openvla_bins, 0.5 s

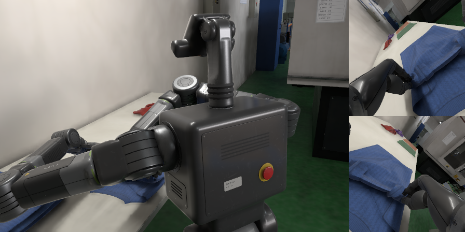R -91 210 1044, 11 86 50, 39 -50 77, 0, tips 16 39 125, 22 54 126, 4 51 127, -13 47 122, -28 49 109. L -286 199 1133, 11 87 49, -40 49 -78, 1, tips 15 -36 125, 21 -52 126, 3 -52 127, -13 -47 121, -27 -49 110. Base. Camera 1405, -3 -94 -33

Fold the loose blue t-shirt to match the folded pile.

135 123 143 128 128 128 0 128 128 128 128 128 128 128 128 128 128 128 128 128 128 128 135 122 143 128 128 128 0 128 128 128 128 128 128 128 128 128 128 128 128 128 128 128 118 140 128
